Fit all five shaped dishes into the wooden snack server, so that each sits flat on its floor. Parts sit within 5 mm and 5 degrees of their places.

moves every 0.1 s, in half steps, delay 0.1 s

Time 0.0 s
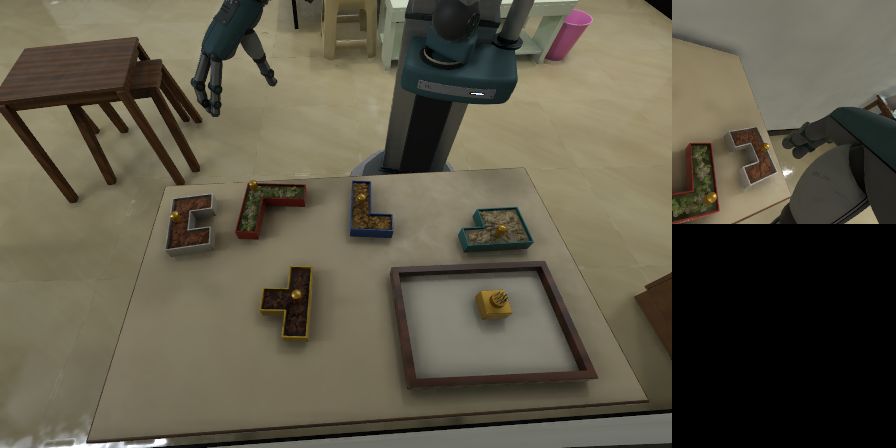C556 R458578373500600500425500434096t515488623i524605624m506606625e544518452

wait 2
Ri501500500
Ri502500500m501500500
Rm502500500
Rm502500500
hold
Ri501500500
hold
Rt500501500i500499500m500499500
R507500496500500497500t500511501i500485501m500488500
R516500487501500493500t500513501i500485501
R533504473504502487500t500514501i500488500m500488500
R554508458506502480500t500513500i500489500m500488500
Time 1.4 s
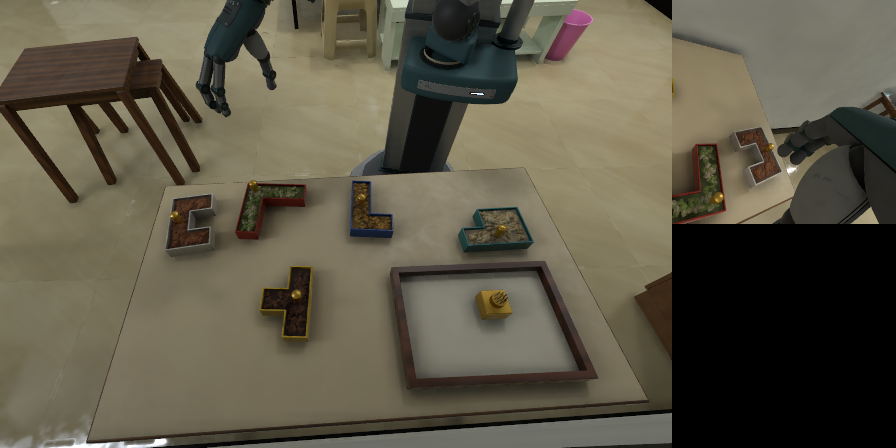C556 R462579370505600502425505434076t515501624i524590625m506594625e544518451

R572522442510504473500t500513500i500488500m500488500
R588542430513506468500t500512500i500488500m500488500
R595564423517508466500t500511500i500488500m500488500
R602578421521508468500t500510500i500488500m500488500
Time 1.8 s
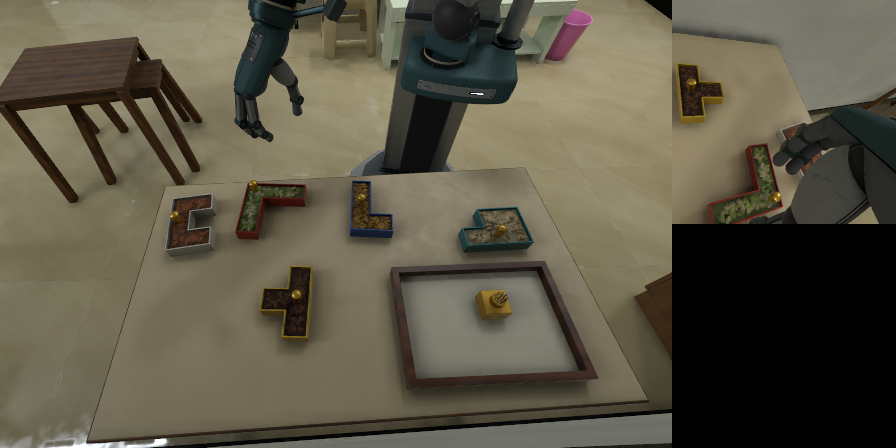C556 R480587357526596510426527439046t515516625i524575625m506579625e542524440

R602584421524508470500t500509500i500495500m500488500
R601584420524510473500t500508500i500496500m500495500
R594572427524510479500t500503500i500498500m500496500
R584554437523508483500
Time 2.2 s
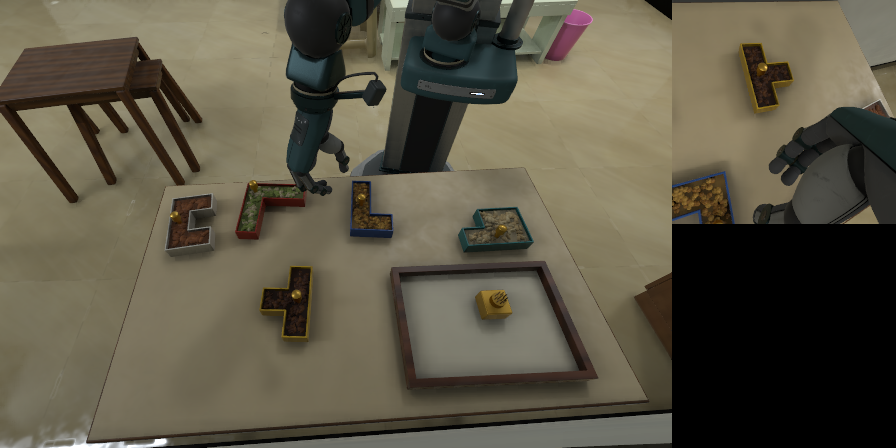C556 R501604341545586524430551451028t515525625i524568626m506568626e541537423

R564534454517506489500t500505499i500496499m500495499
R541516470513504493500t500501500i500499500m500499500
R521504485t500501500
hold
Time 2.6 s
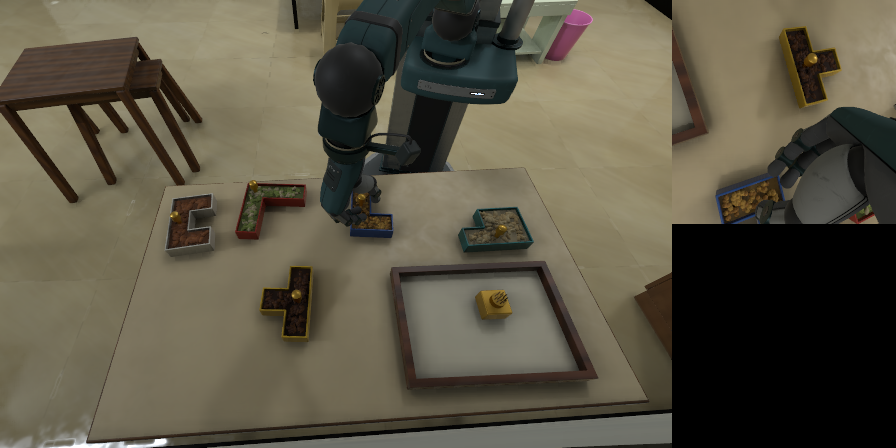C556 R512608334551580531432560459024t515527624i524566625m506566625e542547413

Ri500501500
hold
hold
B500500497
R500500500 B500500488
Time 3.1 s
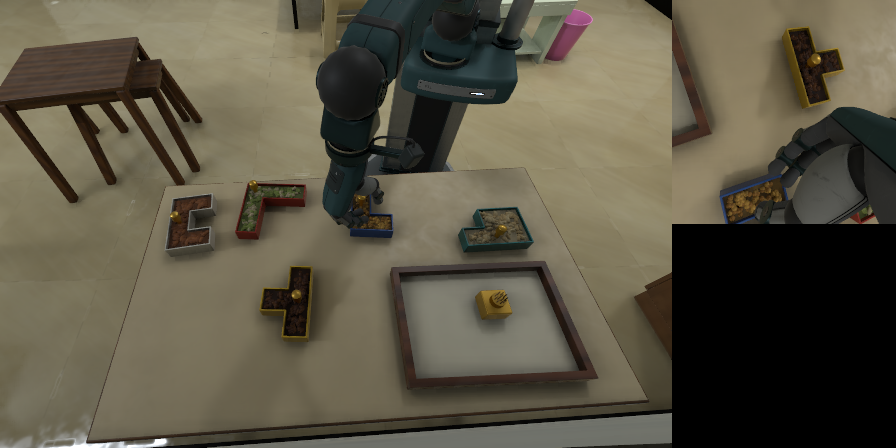C556 R512608334551580531432560458024t515527624i524567625m506566625e542547414

B500500475
R497500500 B500500462
R496500502 B500500450
B500500441
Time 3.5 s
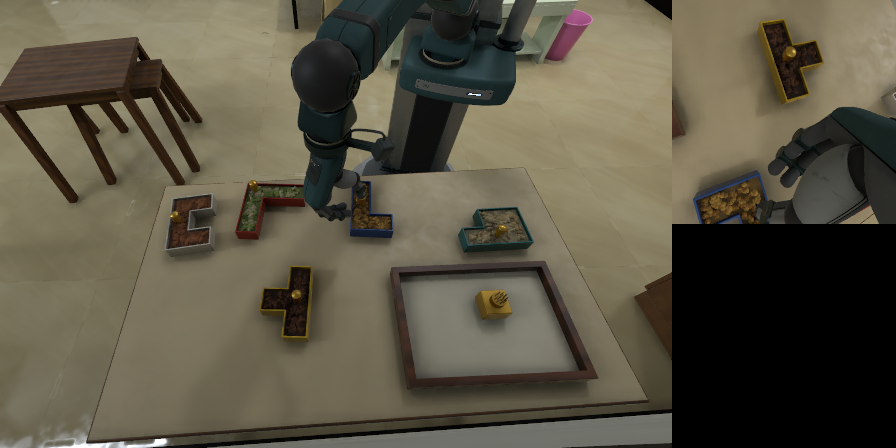C556 R499608340554580527428560464024t515527624i524567625m506566625e534547418

B500500433
R499500502 B500500427
B500500423
B500500422
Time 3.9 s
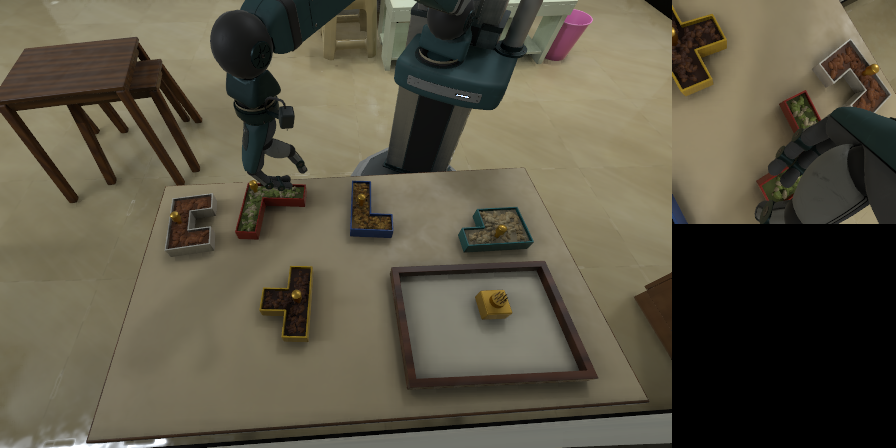C556 R470608359558580515423560479024t515527624i524567625m506566625e519547428

B500500421
B500500423
B500500427
B500500434
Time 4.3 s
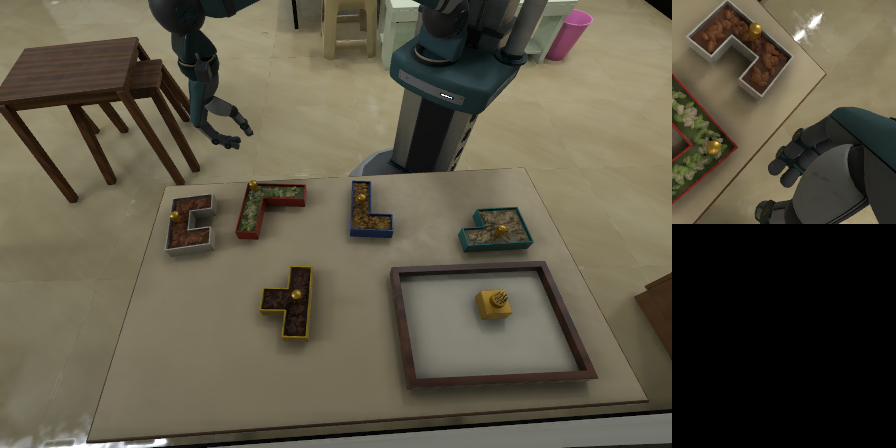C556 R442608388560580502420560497024t515527624i524567625m506566625e506547443

B500500442
B500500452
R500500498 B500500462
B500500474
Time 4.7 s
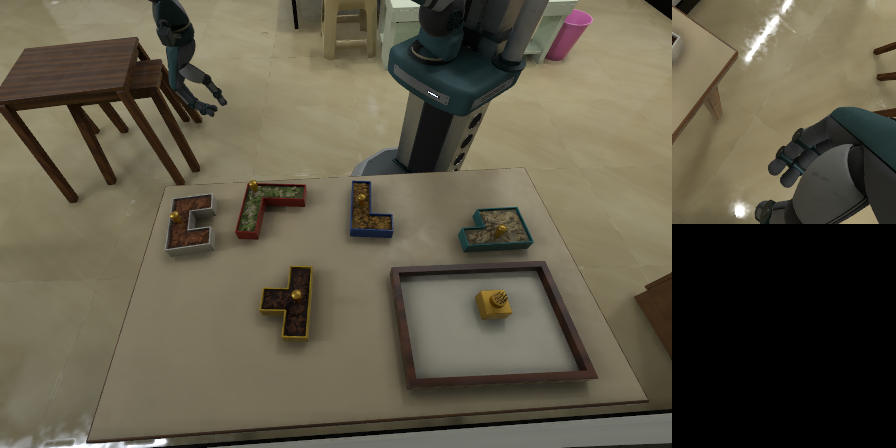C556 R427608411559580492421560510024t515527624i524567625m506566625e500547454

R502500498 B500500488
R502500496 B505500501
B516500513
B530501523
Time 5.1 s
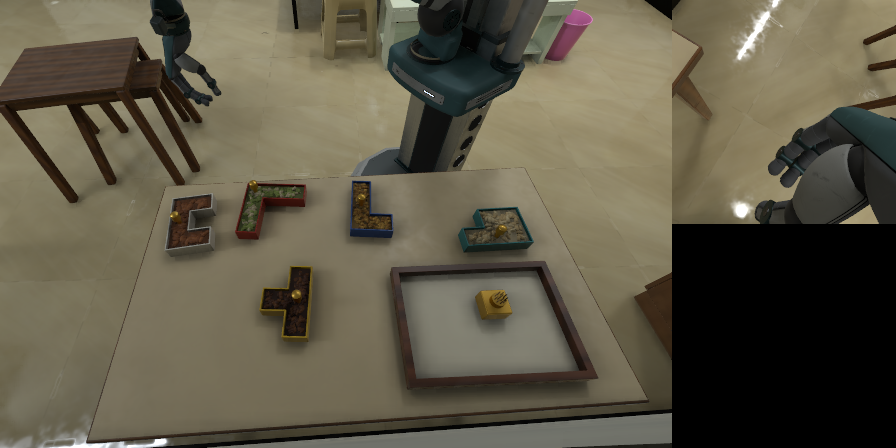C556 R424608414559580490421560513024t515527624i524567625m506566625e497547453

R498502496 B543501533
B553502539
B560502544
B562503546
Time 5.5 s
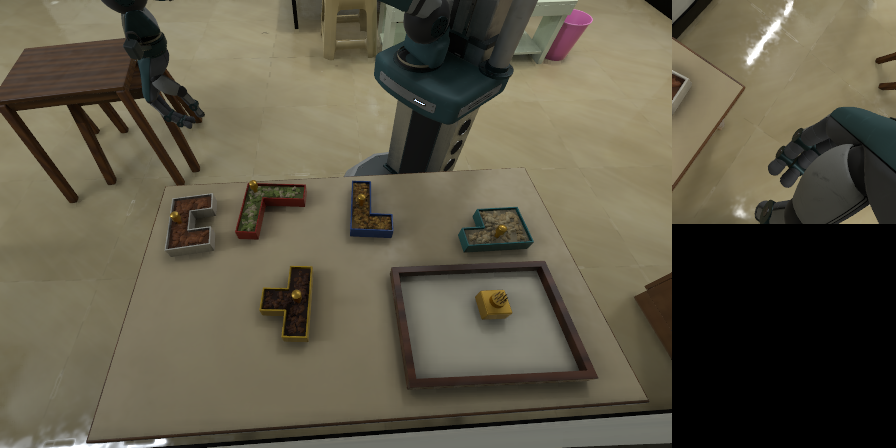C556 R418608387560580496420560505024t515527624i524567625m506566625e486547431

B560502544
B554502539
B544502533
B532501525
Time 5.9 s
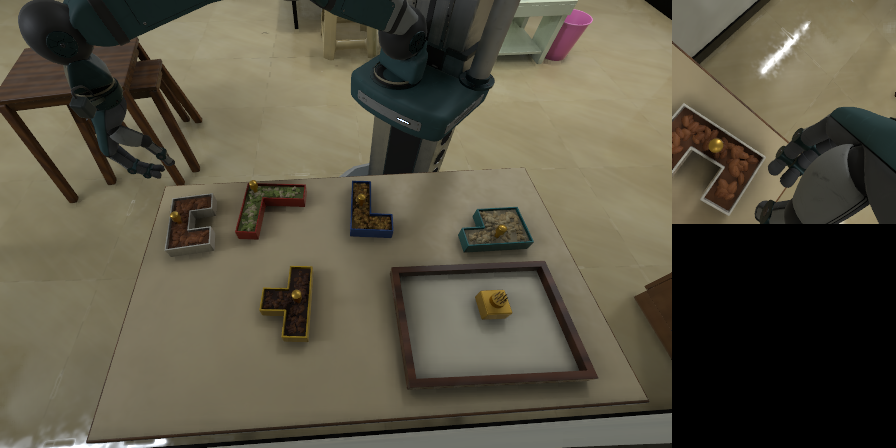C556 R413608352560580504420560495024t515527624i524567625m506566625e476547406

R503498503500500500500 B518501511
R498498506
hold
hold
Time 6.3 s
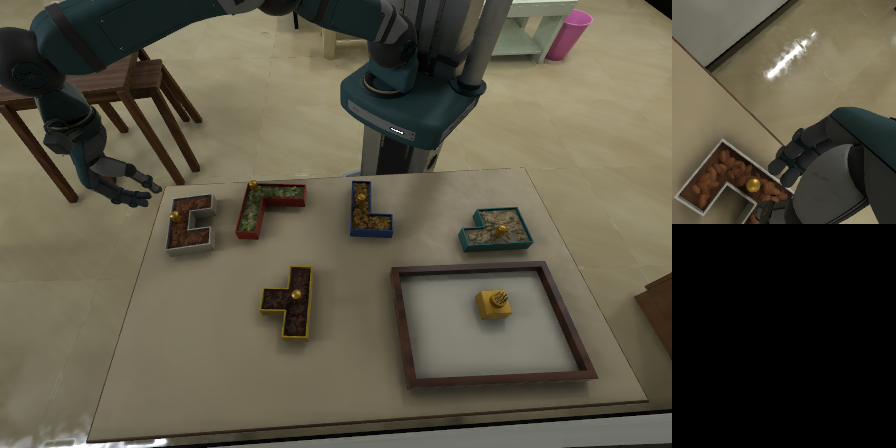C556 R412608343560580506420560492024t515527624i524567625m506566625e474547402

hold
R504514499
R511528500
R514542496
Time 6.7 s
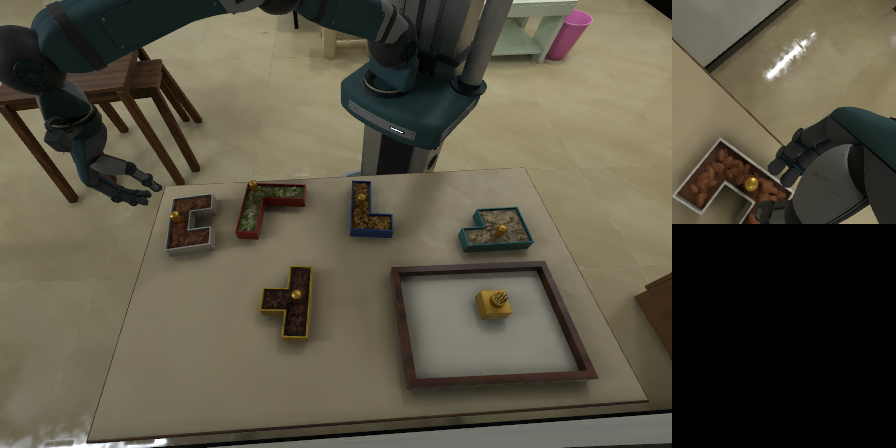C556 R413610344560580506420560492024t515527624i524567625m506566625e474546402

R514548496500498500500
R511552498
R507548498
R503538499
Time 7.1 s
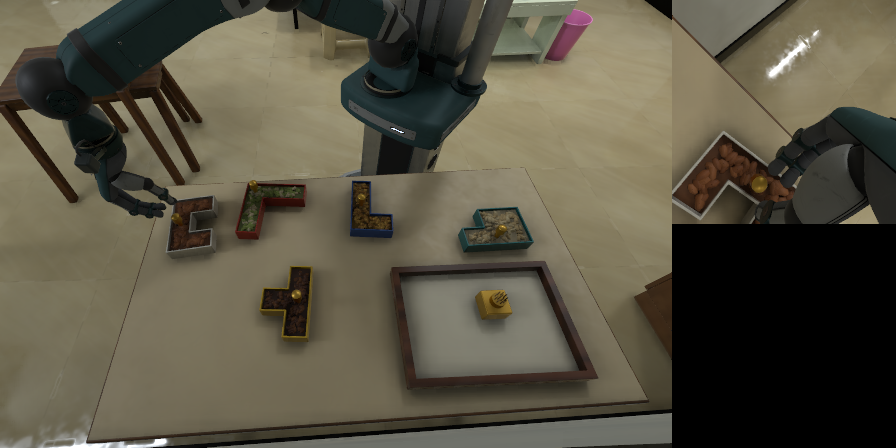C556 R416620343560580507421560492024t515527624i524567625m506566625e475547401

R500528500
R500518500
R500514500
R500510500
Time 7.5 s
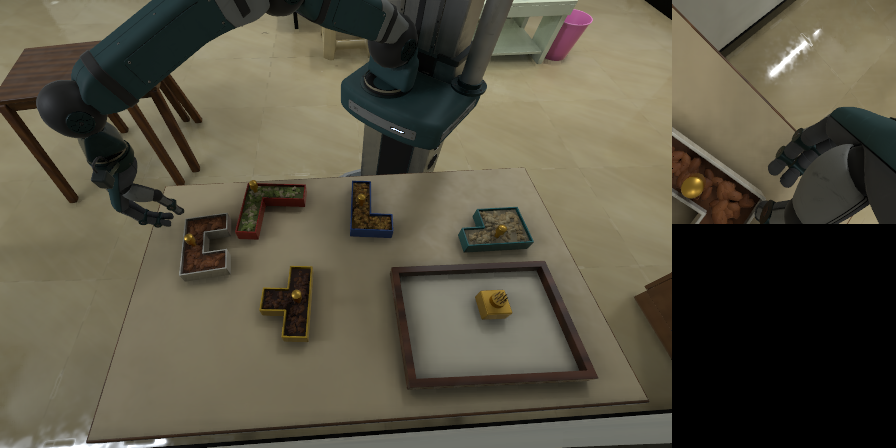C556 R416625343560580506421560491024t515527624i524567625m506566625e474548400

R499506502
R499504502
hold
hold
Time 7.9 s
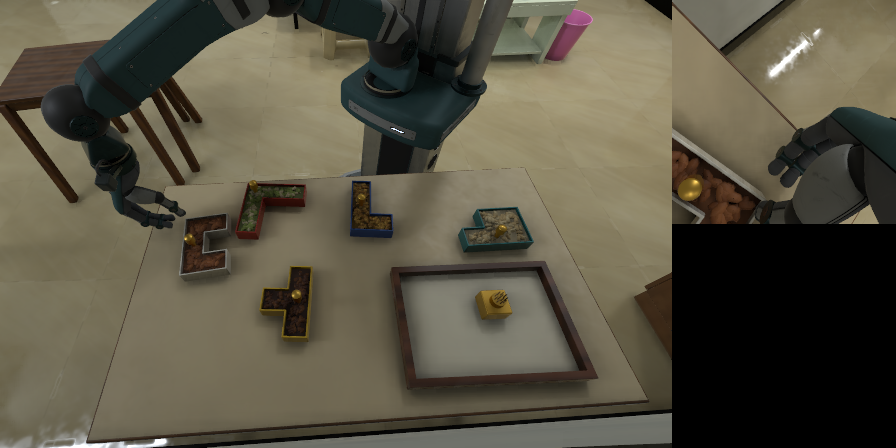C556 R416627343560580506421560491024t515527624i524567625m506566625e474548400

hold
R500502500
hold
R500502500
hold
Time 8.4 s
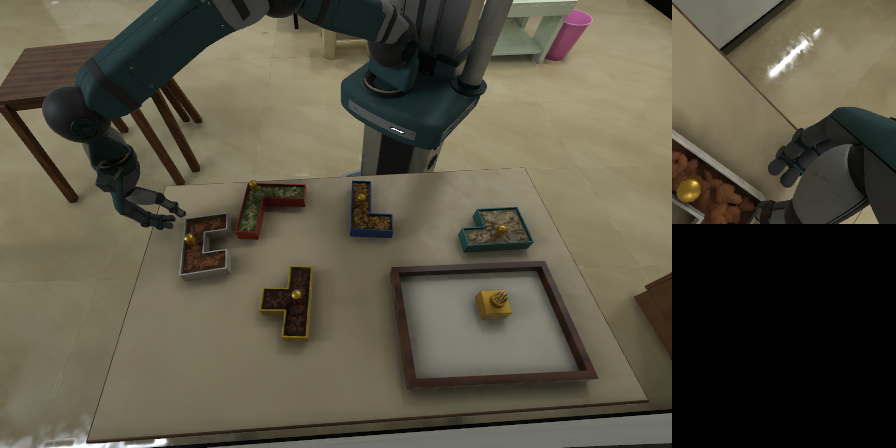C556 R416627343560580506421560491024t515527624i524567625m506566625e474548400

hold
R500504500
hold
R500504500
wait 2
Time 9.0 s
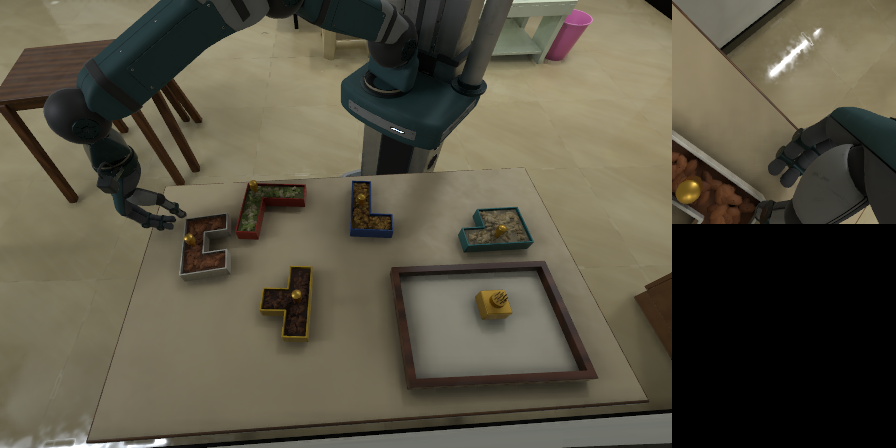C556 R416628343560580506421560491024t515527624i524567625m506566625e474548400

hold
R500492500
R500480500
R503464499
R504452495
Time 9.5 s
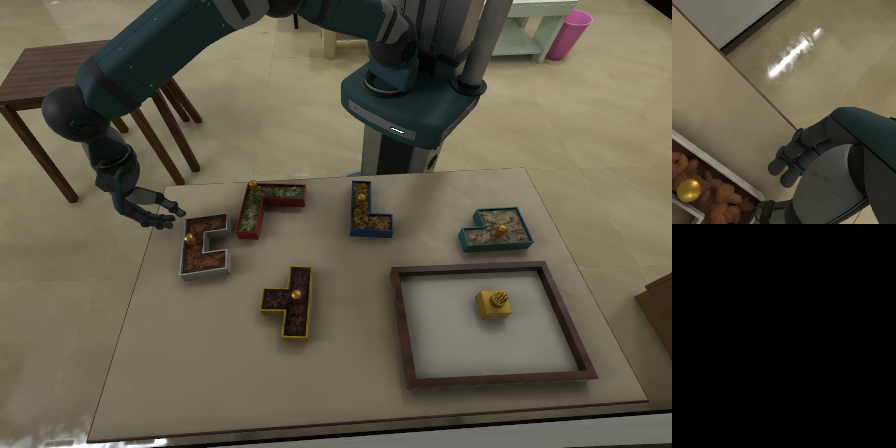C556 R416625343560580506421560491024t515527624i524567625m506566625e475547401

R515448482
R527452467
R538468452
R542482447
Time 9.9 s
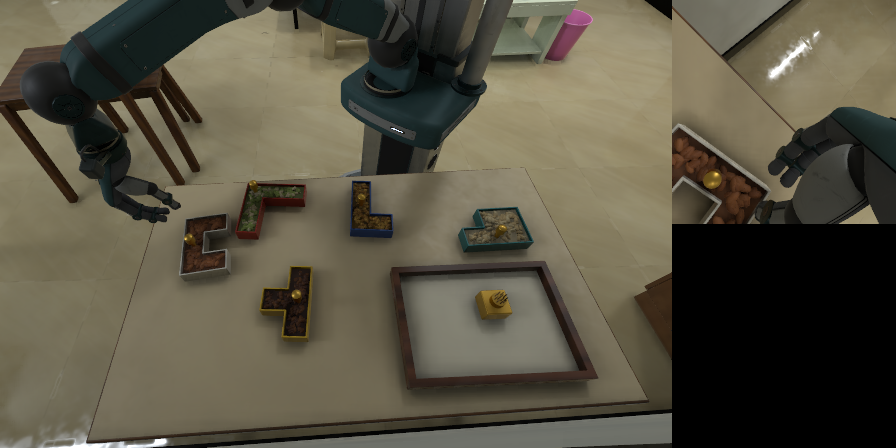C556 R420615338560580506420560491024t515527624i524567625m506566625e478545399

R535494455
R523498472
R510502489
hold
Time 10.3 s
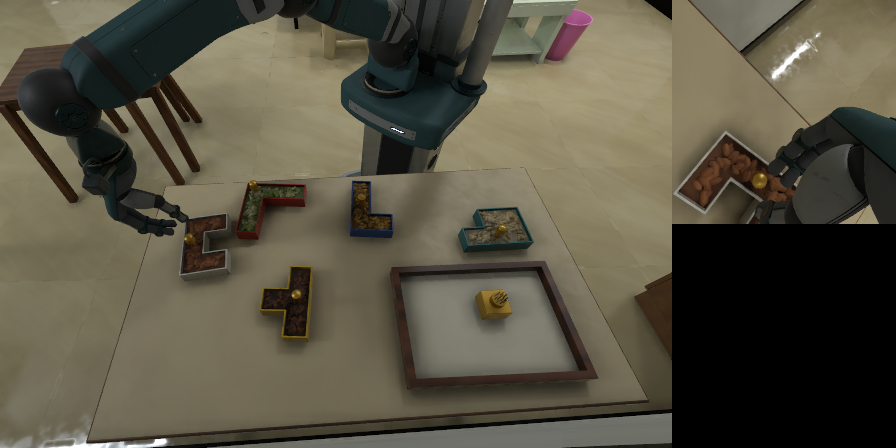C556 R426614330560580506421560491024t515527624i524567625m506566625e480546396

hold
R500498500
hold
hold
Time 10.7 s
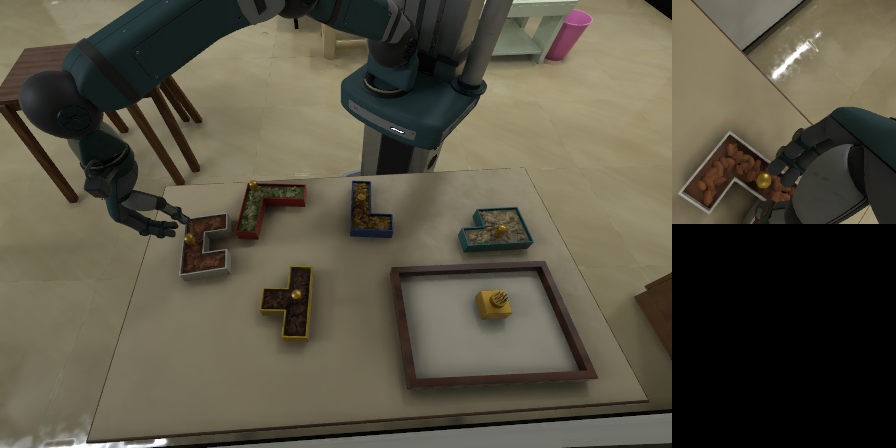C556 R426614330560580506421560491024t515527624i524567625m506566625e480546396

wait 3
R498490499
R498486499
R499508502
R499536502
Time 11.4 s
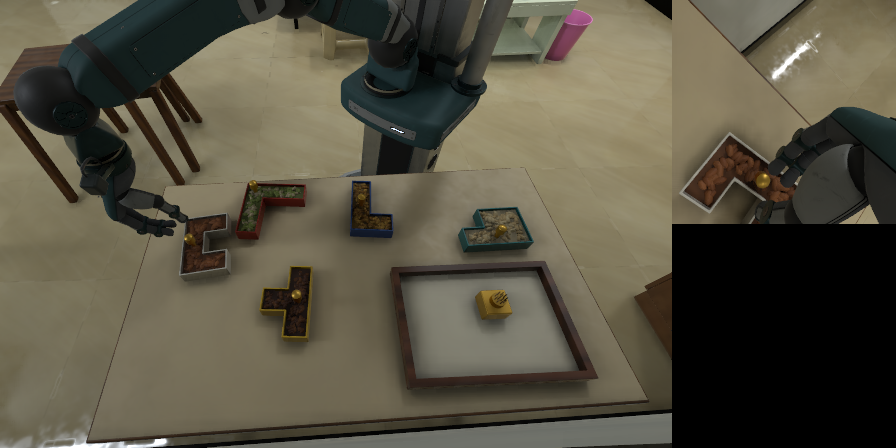C556 R426612330560580506420560491024t515527624i524567625m506566625e480546396

R500550500
R500550500
R500538500
R500528500
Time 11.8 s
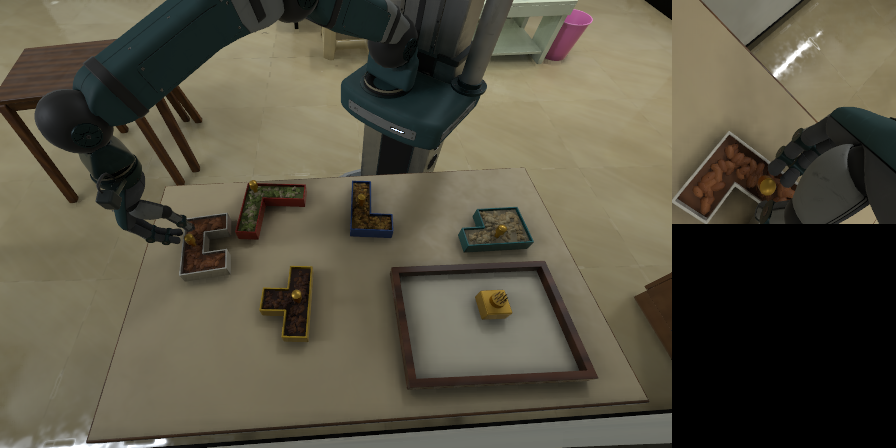C556 R426622330560580507421560491024t515527624i524567625m506566625e479548395

R500518500
R500514500
R500510500
R499506502
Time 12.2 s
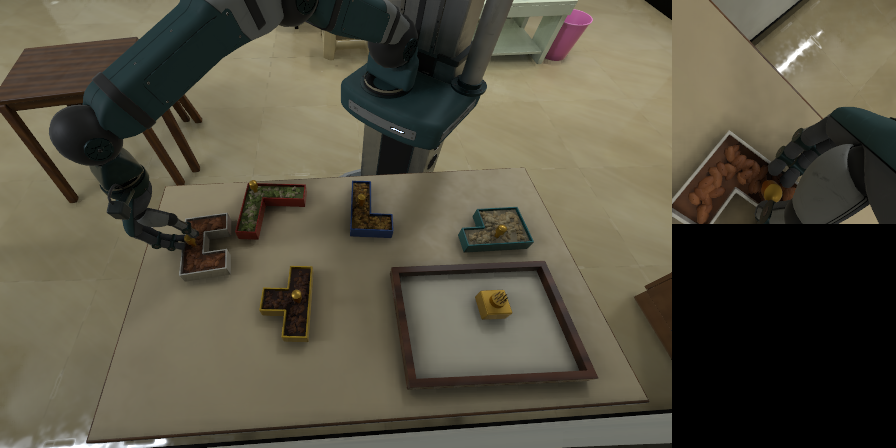C556 R426626330560580506421560491024t515527624i524567625m506566625e479549394

R499504502
Rm500501500
Rm501502500
hold
Ri500497501m500497501
R500506500
R500508500501498498500i500495500m500496500
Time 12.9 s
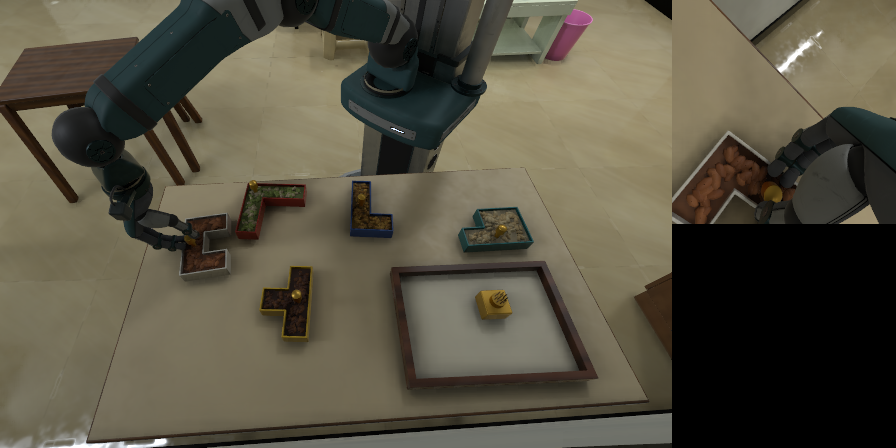C556 R426626330560580506420560491022t515527624i524564626m506564625e479549394

R503508499i500494500m500495500
Ri500495500m500495500
R502504501500500500500i500495500m500496501
R500502500i500498500m500496500
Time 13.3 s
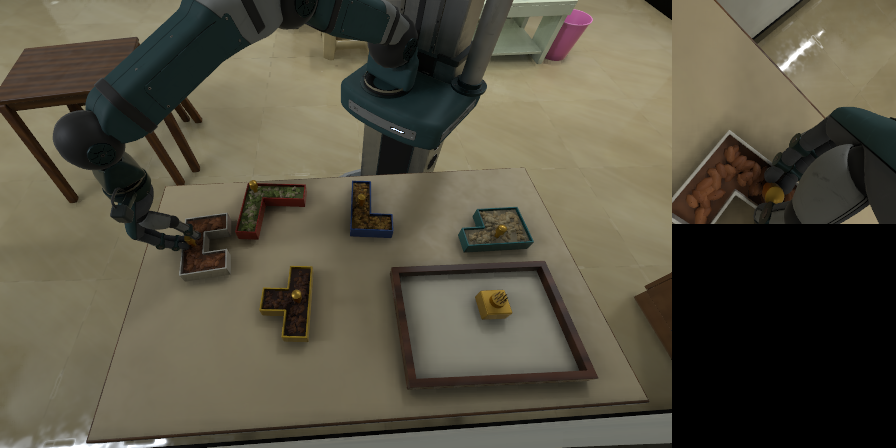C556 R426627330560580507421560491017t515525625i523557626m506557625e479549394

Ri500501500m500495500
Rt500505499i500498499m500499499
Rt501510498i500496499m500498498
Rt500508498i500497499
R500498500
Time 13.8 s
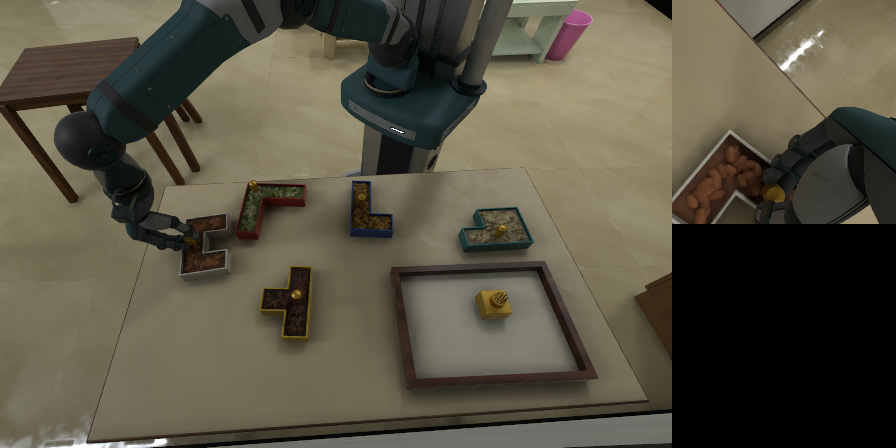C556 R426628330560580507421560491014t515527624i524555626m506555625e479549394

R500494500i499497499
R500484500
R500468500
R500454500
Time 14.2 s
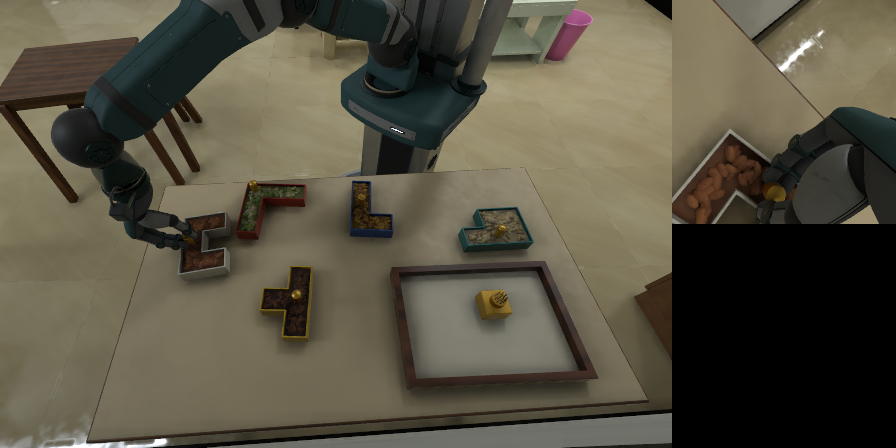C556 R426624330560580507421560491014t515527624i524556626m507556625e479548394

R500440500
R500430500
R509432499t501506499i499495498m499496498
R523442495500502500500t501507499
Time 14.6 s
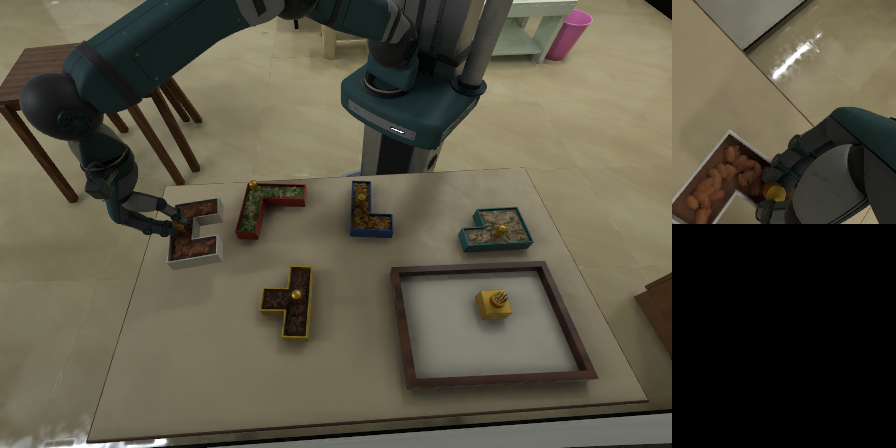C556 R427611330560580507421560491013t515527624i524556626m506556625e481545396

R544458490500504500500
R565472485500504500500t501508499
R590486479501504498500
R607494474501506498500
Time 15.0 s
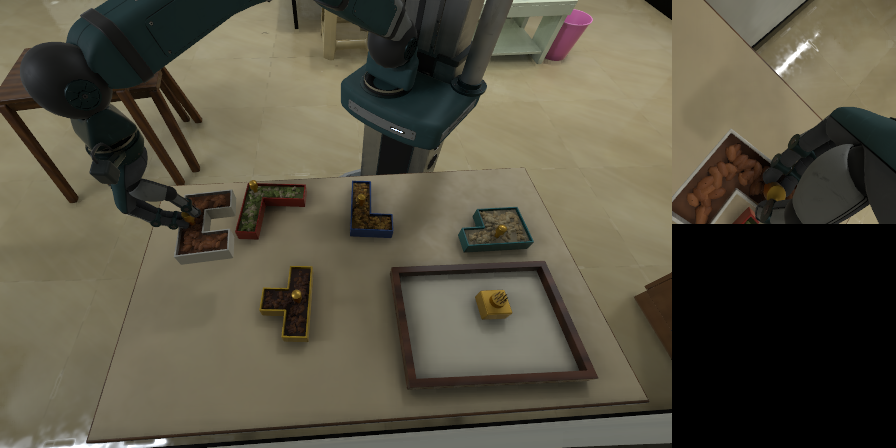C556 R440605326560580505420560493013t515528625i524556625m506556625e489537397

R618498472500506500500
R623498472500506500500
R625498472
R627498471500504500500
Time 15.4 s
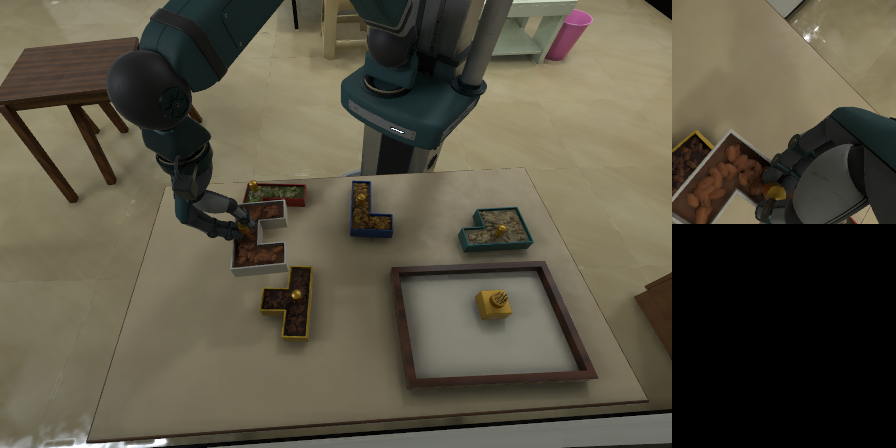C556 R466605320560580503420560496013t515528625i524556625m506556625e502528399

R625498470500504500500
R625498470
R626498468
R628498469500502500500
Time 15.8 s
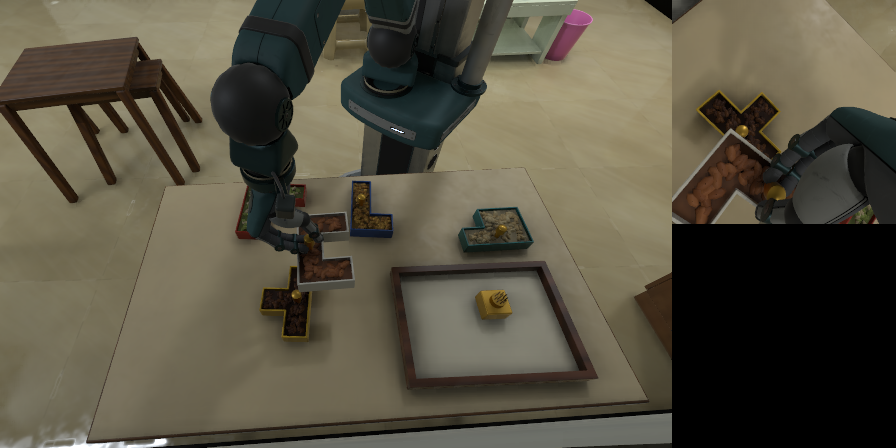C556 R493605314560580501420560498013t515528625i524556625m506556625e514524399

R628500469
R625498470500502500500
R625498470
R625498470500502500500
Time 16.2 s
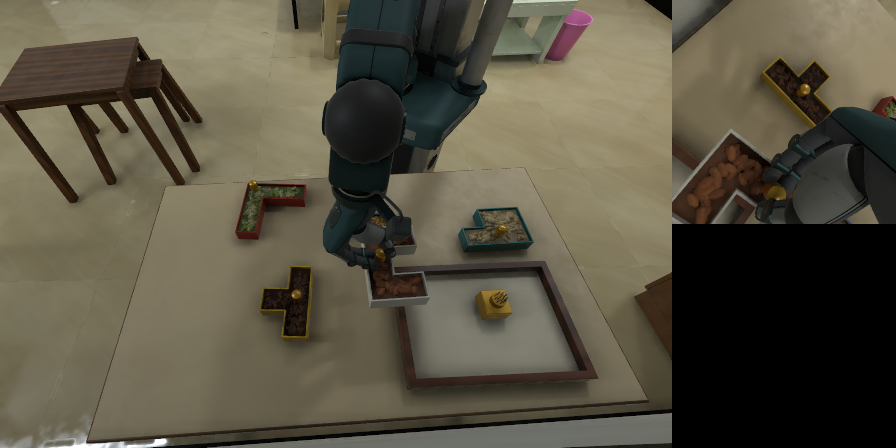C556 R520605308560580501420560499013t515528625i524556625m506556625e523524397

R623498470
R616500471500502500500
R598508475500502500500
R579518481500502500500
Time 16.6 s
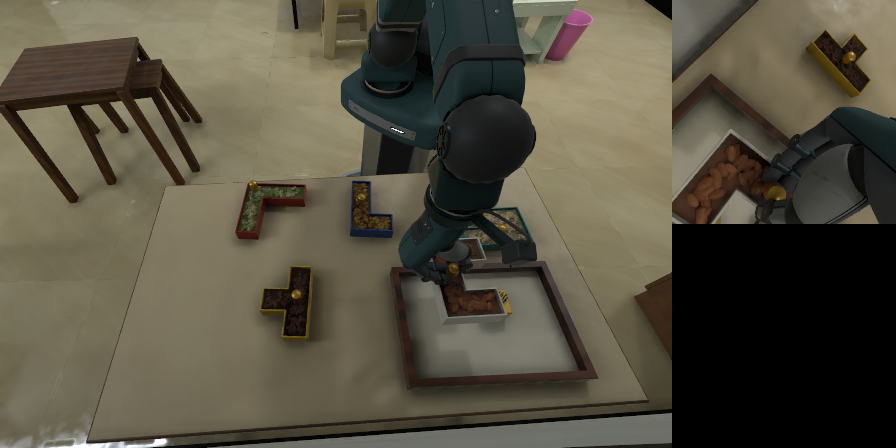C556 R545605302560580500420560500013t515528625i524556625m506556625e532527393

R555530488
R537536492
R517530495
R504520499
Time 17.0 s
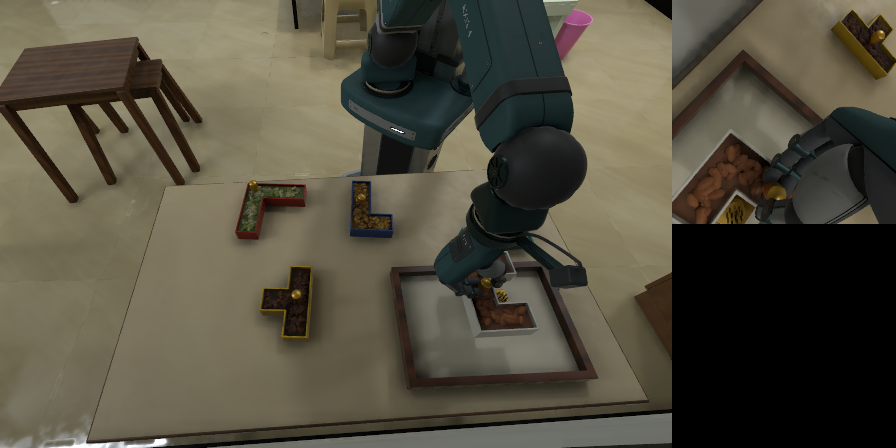C556 R554612300560580500420560501013t515528625i524556625m506556625e536530389

hold
R498500499500502500500
R498498499
hold
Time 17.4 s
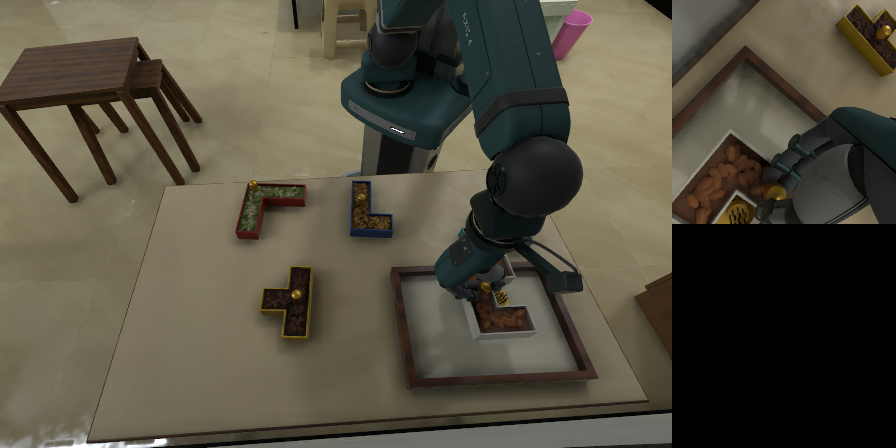C556 R554613300560580499420560501013t515528625i524556625m506556625e536530389

R499500502
R498504499502500501500
R496510499504498499500
R496514499
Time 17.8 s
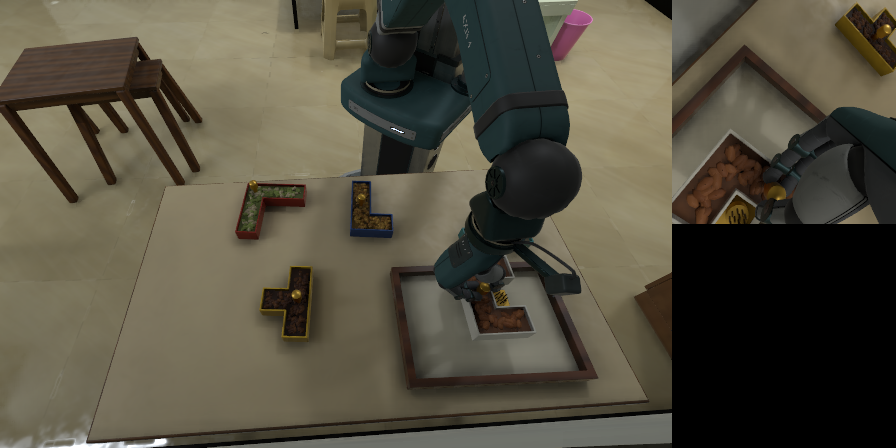C556 R553614300560580501420560502013t515528625i524556625m506556625e536531388

R496514499
R498512499
R498512499
R499512502500500500500
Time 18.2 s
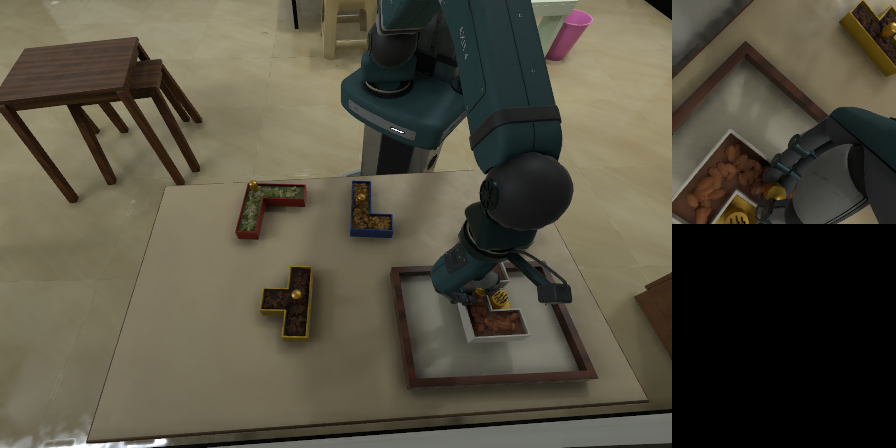C556 R553617299560580501420560502013t515528625i524556625m506556625e536532387

R499510502
R503508499
R505508498
R505508498
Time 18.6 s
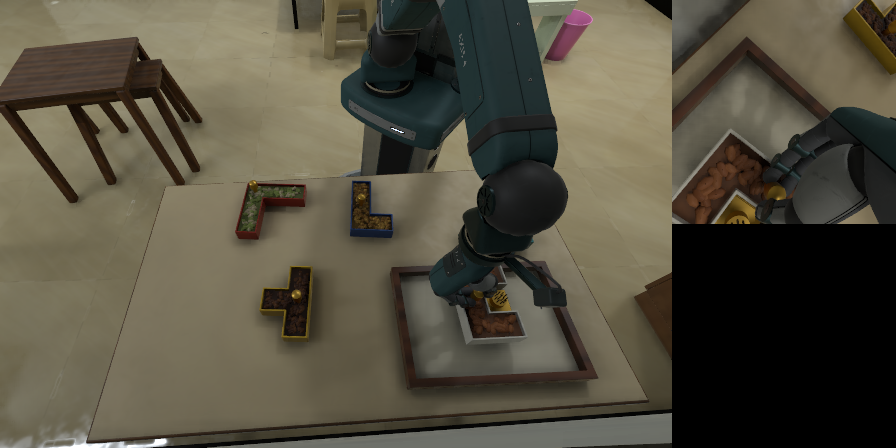C556 R554620299560580501420560502013t515528625i524556625m506556625e536533386

R501508498
R498508499
R499508502
R501510504
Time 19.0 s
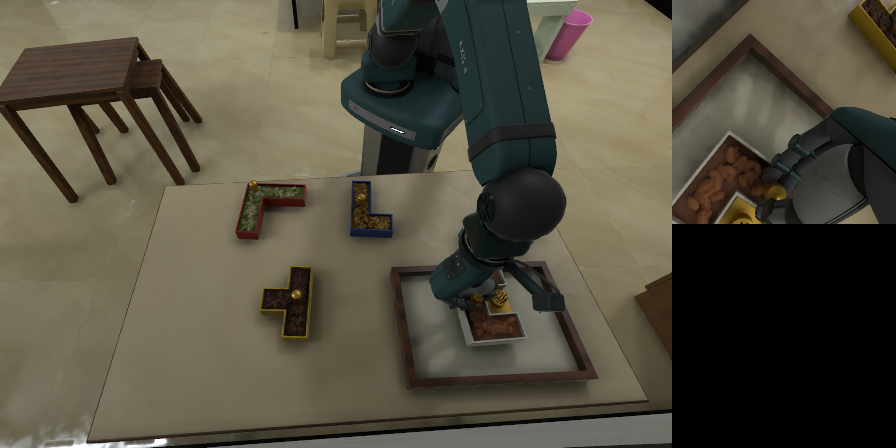C556 R554622299560580501420560502013t515528625i524556625m506556625e537534385

R502512505
R502514505
R502516505
hold
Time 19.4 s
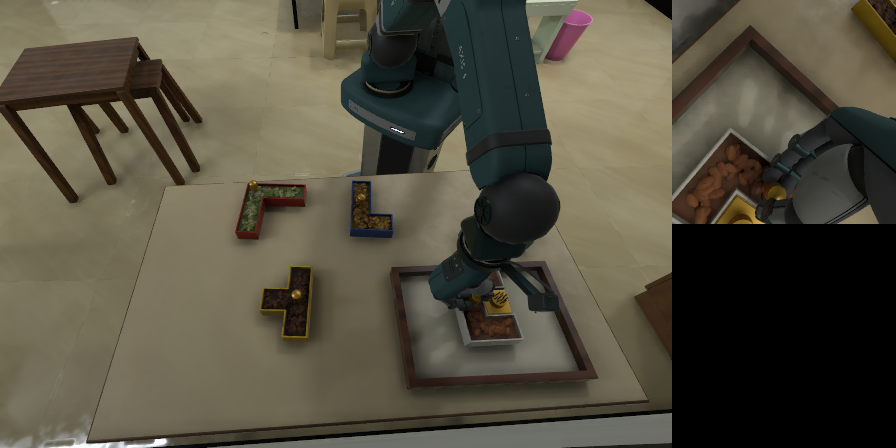C556 R554625300560580501420560502013t515528625i524556625m506556625e537534385

hold
Rt500508498i498494498m501497499
hold
Rt500506499i499496499m500498500
R500498500t500502500i500498500m499499500
R497496501t500499500i500501500m499501500
R497492501t500497500i500503500m500503500
R497488501t500495500i500506500m500505500
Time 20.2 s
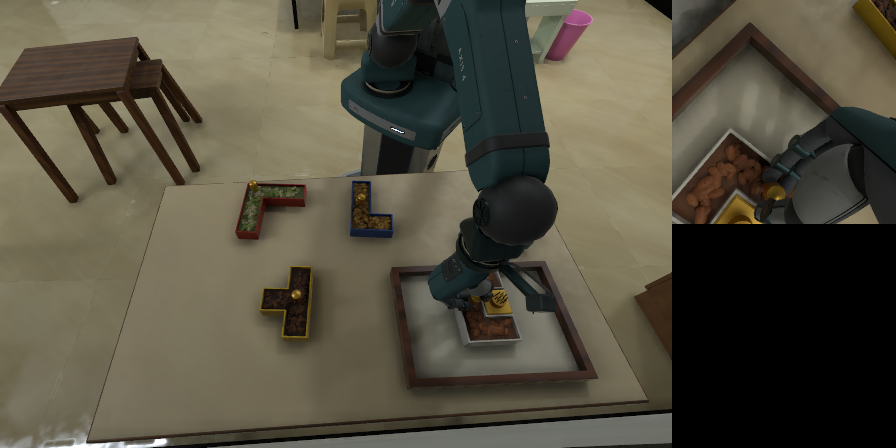C556 R554625300560580501420560502015t516526625i524557626m506557625e537534385

R496486501t500493499i501512500m500513499
R496486501t500498500i500513499m500510500
R497484501t500502500i499507499
R497478501i499501500
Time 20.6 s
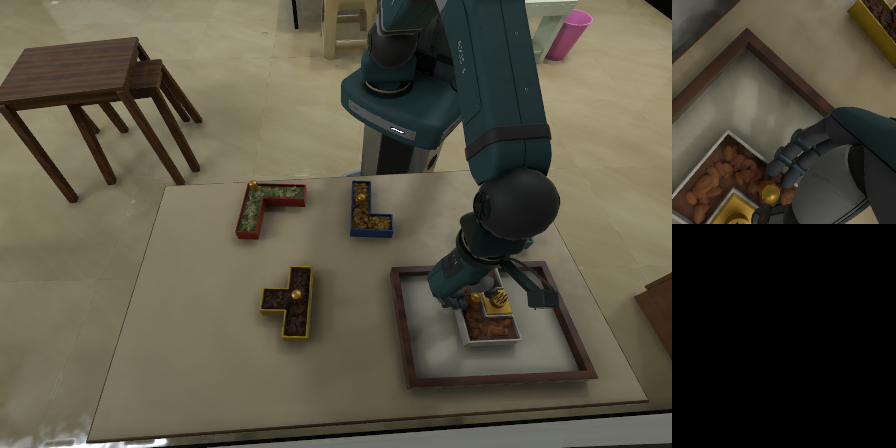C556 R553622300560580501420560502033t515521625i525570625m506568625e536533386

R497462501500502500500
R494448504500504500500
R484448520500508500500
R471458540500514500500t500502500i500499500m500499500
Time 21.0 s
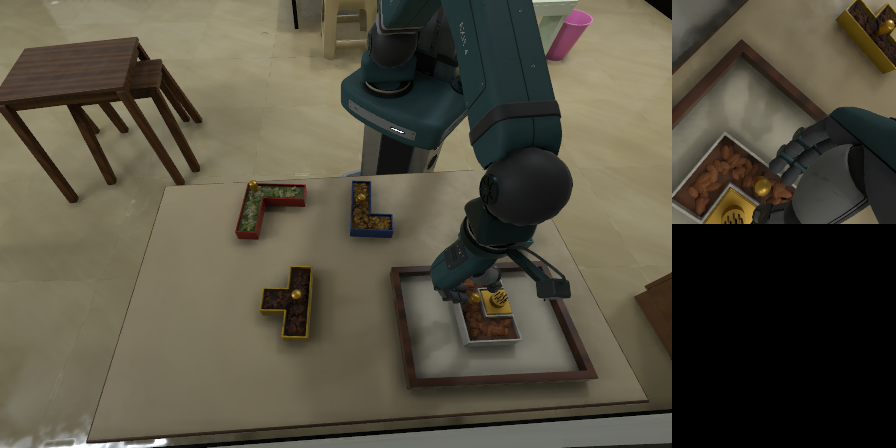C556 R552613301560580500420560504030t516524625i524569626m506569625e535529390

R454472564500524500500t500506498i500497499m500498499
R439486582500532500500t499502500i500499500m501500500
R430496596500538500500i500499500m500499500
R427500603500542500500
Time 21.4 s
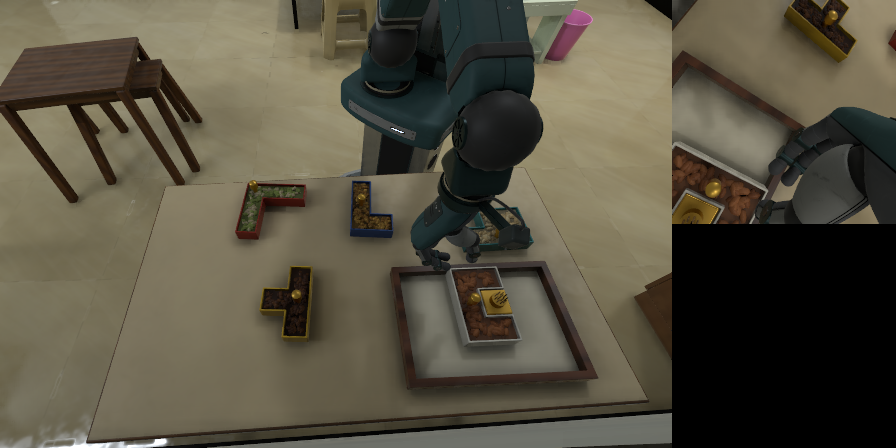C556 R542608315559580488422560518025t515528624i524568625m506568625e531518406

R424500605500544500500m500499500
R424502605500546500500
R425508603500548500500
R428514600500548500500
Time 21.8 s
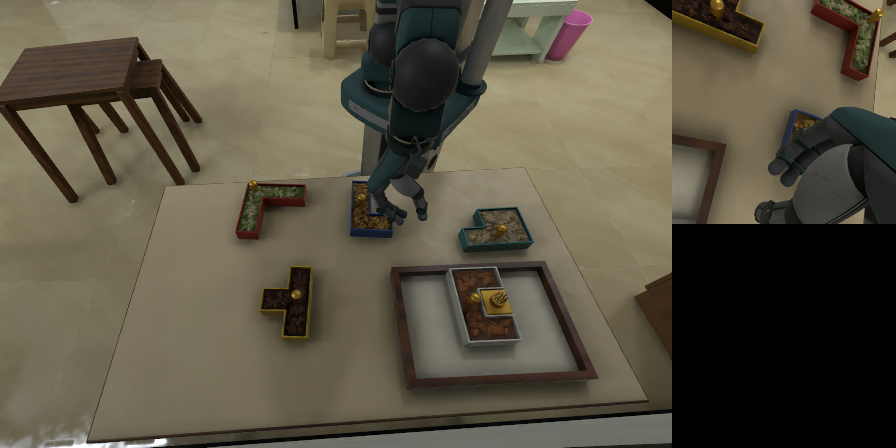C556 R525609336551580468432560542025t515527625i524567625m506567625e528511426

R435524592502544501500
R447530577502538501500
R462522554502528501500
R475510534500518500500
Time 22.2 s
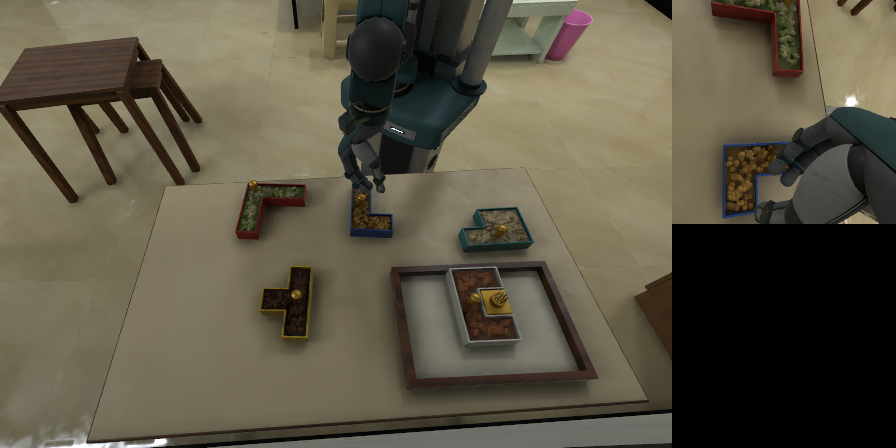C556 R512613353539580454448560560025t515527625i524567625m506567625e528509437

R488504515500510500500
hold
R498500499
hold
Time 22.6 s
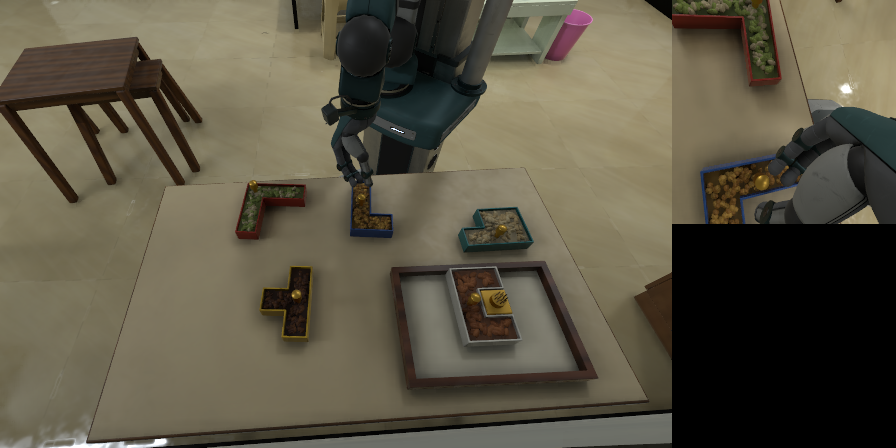C556 R510614356536580452451560563025t515527625i524567625m506567625e528509438

R500502500
R503514499502498501500
R501528496
R501538496500498500500
